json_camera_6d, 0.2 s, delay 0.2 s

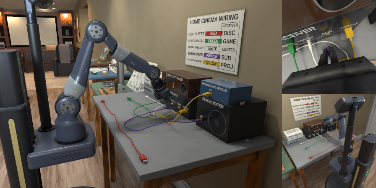R 157 69 1144, 44 81 39, 37 24 -90, 11. Base. Camera 420, -1 -96 -26
{"arm": {"position": [0.157, 0.069, 1.144], "rotation": [0.821, -0.538, 0.191, 0.366, 0.240, -0.899], "gripper": 0.011}, "base": [0.000, 0.000, 0.000]}

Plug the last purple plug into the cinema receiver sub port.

{"arm": {"position": [0.180, 0.069, 1.142], "rotation": [0.822, -0.537, 0.191, 0.366, 0.240, -0.899], "gripper": 0.000}, "base": [0.000, 0.000, 0.000]}
